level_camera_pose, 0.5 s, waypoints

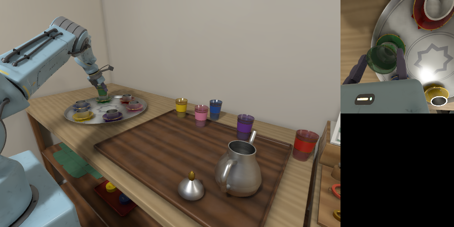R -373 266 991, 25 90 36, 82 0 -58, 68. Base. Camera 346, 0 39 92, 100 0 0
R407566498525590536582500442068 B500500500

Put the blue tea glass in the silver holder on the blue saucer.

R411554496525590536582500442068
